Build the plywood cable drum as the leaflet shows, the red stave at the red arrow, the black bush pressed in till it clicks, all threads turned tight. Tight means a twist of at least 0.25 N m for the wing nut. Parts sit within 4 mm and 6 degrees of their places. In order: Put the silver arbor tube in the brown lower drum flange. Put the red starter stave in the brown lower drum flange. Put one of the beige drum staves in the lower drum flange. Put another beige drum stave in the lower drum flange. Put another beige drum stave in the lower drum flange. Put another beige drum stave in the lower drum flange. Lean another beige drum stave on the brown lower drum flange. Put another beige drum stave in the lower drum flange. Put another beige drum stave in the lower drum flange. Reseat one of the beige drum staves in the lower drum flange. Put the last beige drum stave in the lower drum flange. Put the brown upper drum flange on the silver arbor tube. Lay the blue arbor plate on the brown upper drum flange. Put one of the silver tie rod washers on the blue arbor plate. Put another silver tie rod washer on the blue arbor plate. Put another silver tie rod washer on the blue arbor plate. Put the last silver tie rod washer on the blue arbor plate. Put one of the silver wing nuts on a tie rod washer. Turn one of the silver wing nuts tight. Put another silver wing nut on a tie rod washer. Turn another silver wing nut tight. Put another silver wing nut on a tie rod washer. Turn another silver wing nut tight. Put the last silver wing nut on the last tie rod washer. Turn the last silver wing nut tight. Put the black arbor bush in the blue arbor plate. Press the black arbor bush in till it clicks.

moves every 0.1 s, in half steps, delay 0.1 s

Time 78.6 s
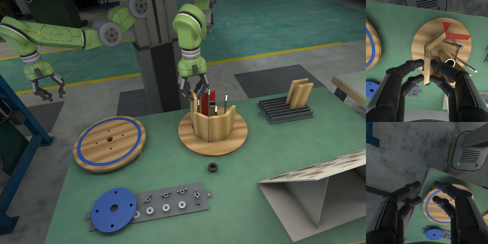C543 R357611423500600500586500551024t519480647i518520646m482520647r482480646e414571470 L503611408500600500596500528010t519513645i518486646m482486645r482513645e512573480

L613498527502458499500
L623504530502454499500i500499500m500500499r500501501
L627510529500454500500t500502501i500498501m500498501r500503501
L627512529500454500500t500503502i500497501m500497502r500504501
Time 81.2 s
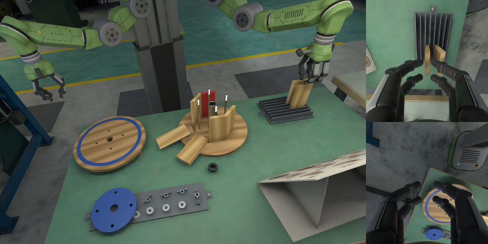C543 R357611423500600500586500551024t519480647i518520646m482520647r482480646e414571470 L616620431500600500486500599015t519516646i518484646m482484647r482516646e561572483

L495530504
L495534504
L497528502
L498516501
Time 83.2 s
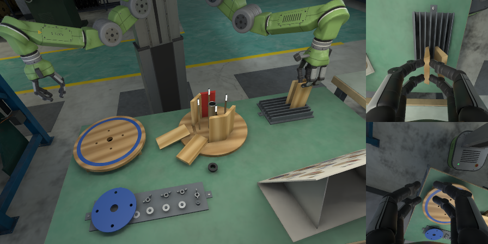C543 R357611423500600500586500551024t519480647i518520646m482520647r482480646e414571470 L615622431500600500486500599005t518510646i518489646m482489646r482511645e560573484

L470456493500520500500
L449468489500534500500
L424480482501550502500
L407488477501562502500
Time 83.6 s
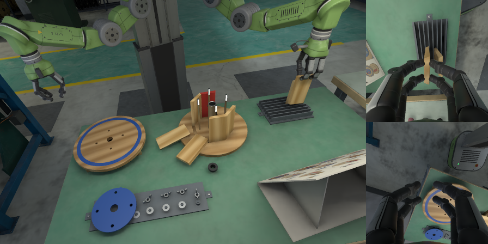C543 R357611423500600500586500551024t519480647i518520646m482520647r482480646e414571470 L607614429500600499505501600005t519510646i518489646m482489646r482511645e555573484

L394496473500570500500
L387500473500576500500
L384502473501576502500
L384502473501578502500
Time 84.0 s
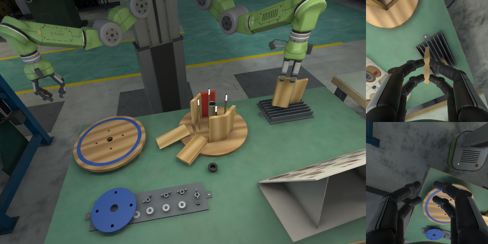C543 R357611423500600500586500551024t519480647i518520646m482520647r482480646e414571470 L585614424500600499554500584005t519510646i518489646m482489646r482511645e543576485

L384504473501576502500
L387506473501574502500
L392506474501568502500
L403506478501558502500
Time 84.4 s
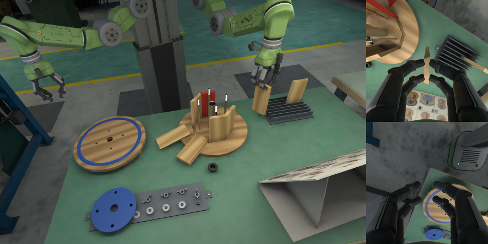C543 R357611423500600500586500551024t519480647i518520646m482520647r482480646e414571470 L561615418501600500590499544005t519510646i518489646m482489646r482511645e532576485

L417508483498544501500
L430510488498530501500
L447510493500516503500
L459510496500508503500
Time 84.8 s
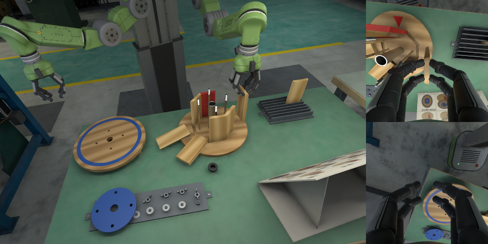C543 R357611423500600500586500551024t519480647i518520646m482520647r482480646e414571470 L544617414501600500599499516005t519510646i518489646m482489646r482511645e527577485

L476506498
L491502502
hold
L500500503
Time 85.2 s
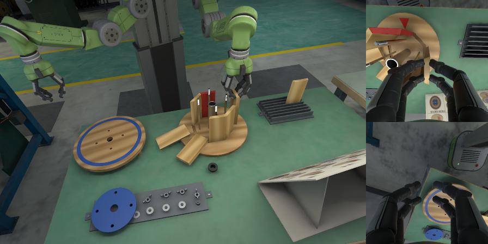C543 R357611423500600500586500551024t519480647i518520646m482520647r482480646e414571470 L539618413500600500599500514005t519510646i518489646m482489646r482511645e525578485

hold
hold
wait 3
Re500502500 L495510504500502500500e497492502
L488522501502504499500
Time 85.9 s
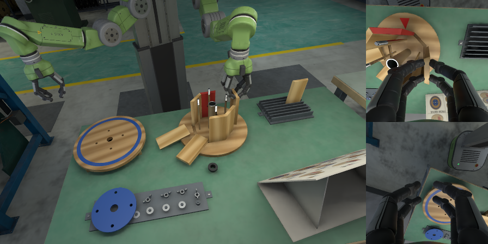C543 R357611423500600500586500551024t519480647i518520646m482520647r482480646e414571470 L539619413500600500599500514005t519510646i518489646m482489646r482511645e525577486

L487528500
L490526500
L494524502
L500522503
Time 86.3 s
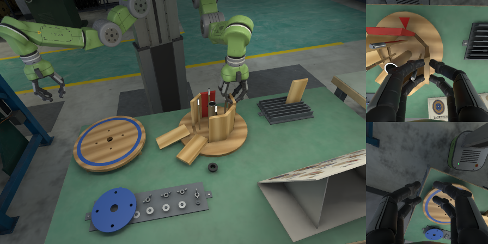C543 R357611423500600500586500551024t519480647i518520646m482520647r482480646e414571470 L536625413500600501599500513005t519510646i518489646m482489646r482511645e524579486

L501514504
hold
hold
L501500502
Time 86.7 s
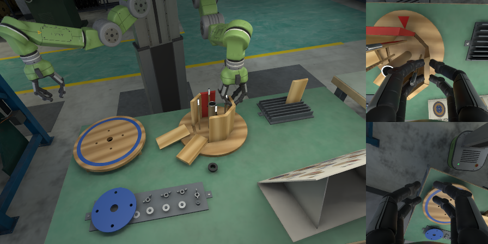C543 R357611423500600500586500551024t519480647i518520646m482520647r482480646e414571470 L536627413500600501599500513005t519510646i518489646m482489646r482511645e524580487

Lt500482491i500527485m500526486r500475486
Lt500494497i500510496m500510496r500491496
Lt500501500i500499500m500499500r500501500
Lt500501500
Lt500501500i500498500m500498500r500501500
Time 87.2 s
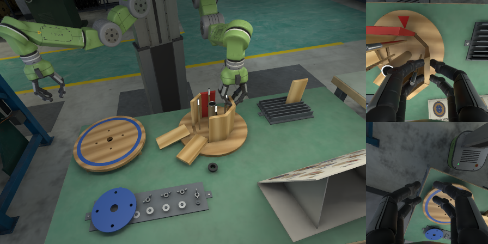C543 R357611423500600500586500551024t519480647i518520646m482520647r482480646e414571470 L536626413500600501599500513009t519512646i518487646m482488646r482513646e524580486

Lt500502500i500498500m500498500r500501500
Lr500501500
hold
L501496504t500501500m500499500
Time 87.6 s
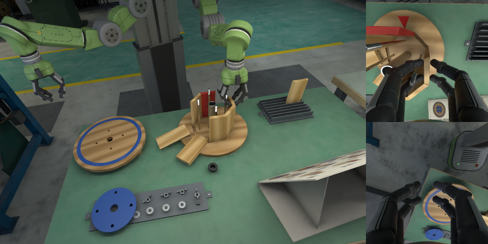C543 R357611423500600500586500551024t519480647i518520646m482520647r482480646e414571470 L536627413500600501599500513013t519514646i518485646m482486646r482514646e524580486

L501480504t500501500m500499500r500501500
L502462503t500502500i500499500m500498500r500502500
L512450506500496500500
L524448509500490500500
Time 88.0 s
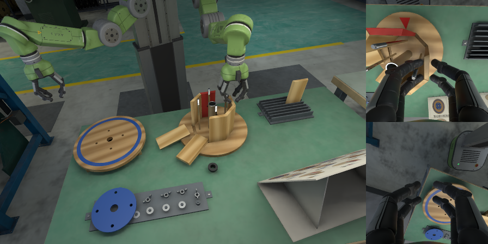C543 R357611423500600500586500551024t519480647i518520646m482520647r482480646e414571470 L537620413500600501599500514015t519516646i518484646m482484646r482516646e524578486

L548456517500476500500
L568470524500464500500
L588486534500450500500
L603496540500440500500
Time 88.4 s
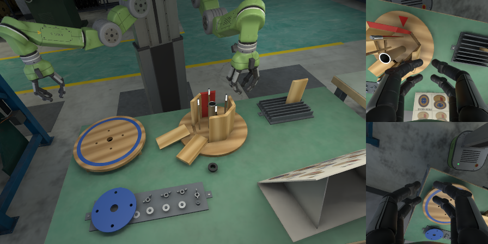C543 R357611423500600500586500551024t519480647i518520646m482520647r482480646e414571470 L550614417500600500593500537016t519516646i518484646m482484646r482516646e529575487

L614504544500434500500r500501500
L615508543500432500500
L615512543502432499500
L615512546502430499500
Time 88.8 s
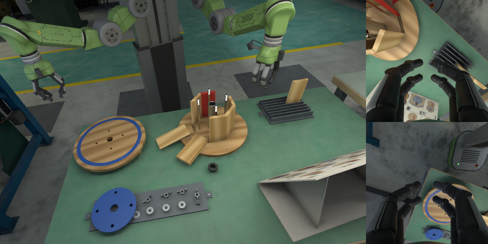C543 R357611423500600500586500551024t519480647i518520646m482520647r482480646e413571470 L574615426499600500564500577016t519516646i518484646m482484646r482517646e538577489

L614512544500432497500
L611512544500434497500
L603512540499438498500
L592510536499444498500
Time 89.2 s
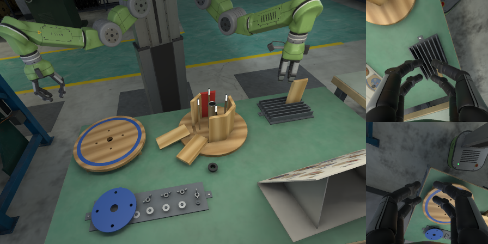C543 R357611423500600500586500551024t519480647i518520646m482520647r482480646e413571470 L598618434499600500521500598016t519516646i518484646m482484646r482517646e549578489

L576508530500454497500
L562506526500462497500
L546504521499472498500
L534502515499480498500
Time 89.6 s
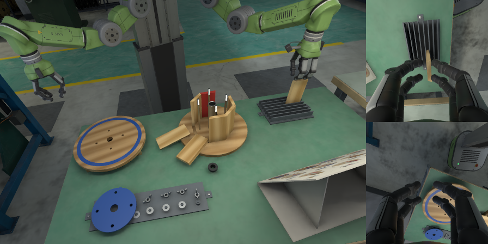C543 R357611423500600500586500551024t519480647i518520646m482520647r482480646e413571470 L612620439499600500492500600016t519516646i518484646m482484646r482517646e557577489

L519500508500488497500
L508498504499494498500
L502500503500498500500
hold
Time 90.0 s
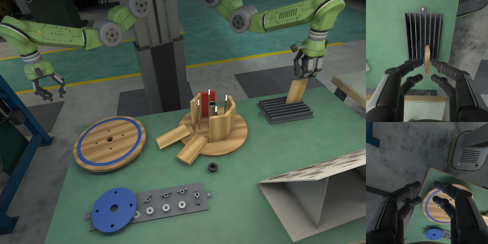C543 R357611423500600500586500551024t519480647i518520646m482520647r482480646e414571470 L614620440500600500485500599016t519516646i518484646m482484646r482517646e558576489

hold
hold
L498498501
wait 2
L497514502e498516501
L494528502499500498500
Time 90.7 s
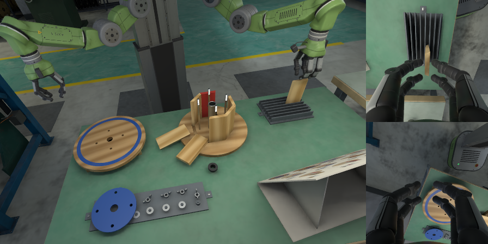C543 R357611423500600500586500551024t519480647i518520646m482520647r482480646e413571470 L614621440500600500486500599016t519516646i518484646m482484646r482517646e558577489

L496532501
L498526501
hold
L498506504
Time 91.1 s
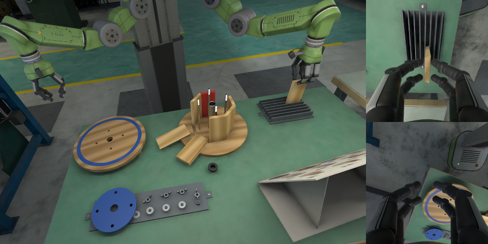C543 R357611423500600500586500551024t519480647i518520646m482520647r482480646e413572470 L614627440500600500486500599016t519516646i518484646m482484646r482517646e557580490

hold
hold
Lt500498500i500502500m500502500r500499500
L500498500t500496500i500504500m500504500r500497500
Lm500504500
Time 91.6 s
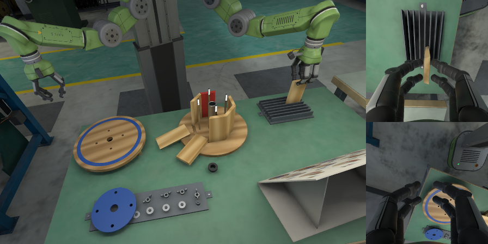C543 R357611423500600500586500551024t519480647i518520646m482520647r482480646e413572470 L614627440500600500486500599012t519514646i518486646m482485646r482516646e557580490

Lt500496500i500504500m500504500r500497500
Lt500501500i500504500m500504500r500496500
Li500499500m500501500
Lt500499500i500501500m500501500r500499500
Lt500485494i500519491m500519491r500482492
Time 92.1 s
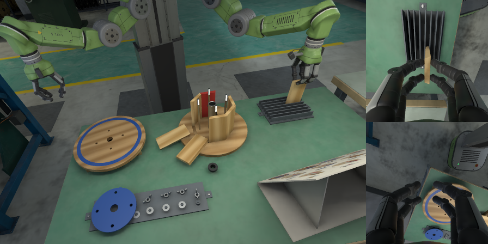C543 R357611423500600500586500551024t519480647i518520646m482520647r482480646e413572470 L614627440500600500486500599011t519514646i518487647m482487647r482513647e557580490

Lt500473486i500536478m500536478r500466479
Lt500468480i500543468m500543468r500458469
L500494503t500471482i500540471m500540471r500461473
L500478503t499473484i500538474m500538474r500463476
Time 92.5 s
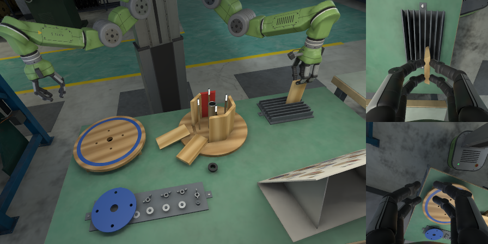C543 R357611423500600500586500551024t519480647i518520646m482520647r482480646e413572470 L614627440500600500486500599005t519510646i518489646m482490646r482511645e557580490

L498462501t499474485i500537475m500536475r500465477
L494450502500502500500t500475485i500537476m500536476
L484446502500504500500r500465478
L462454499500510500500
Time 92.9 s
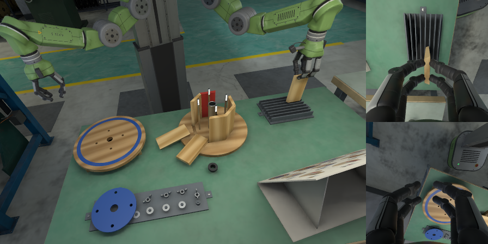C543 R357611423500600500586500551024t519480647i518520646m482520647r482480646e413572470 L613618440501600500487501599005t519511646i518489646m482490646r482511645e557578490

L436468496501518502500
L408482494501526502500
L390492493501532502500
L377498493501536502500
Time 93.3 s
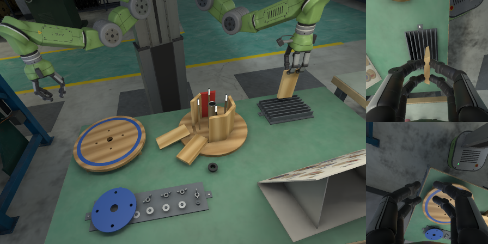C543 R357611423500600500586500551024t519480647i518520646m482520647r482480646e413572470 L595613439501600499504500600005t519510645i518489646m482490646r482511645e546579493

L374500493501536502500
L371502492501536502500
L373504491501536502500
L373506491501538502500
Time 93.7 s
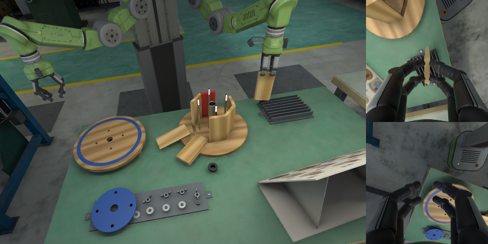C543 R357611423500600500586500551024t519480647i518520646m482520647r482480646e413572470 L569613437501600500530500595005t519510645i518489646m482490646r482511645e532579499

L376506491502536503500
L379506489502534503500
L388508485500530503500
L406510481500524503500
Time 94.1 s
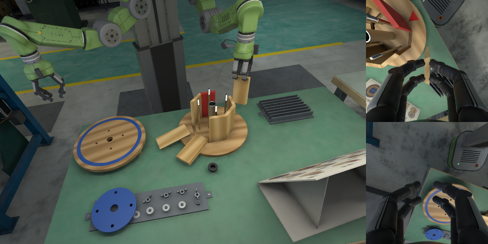C543 R357611423500600500586500551024t519480647i518520646m482520647r482480646e413572470 L544615434501600500552499586005t519510645i518489646m482490646r482511645e524580503

L423512478500518503500
L446512475500512503500
L466512475
L484508485
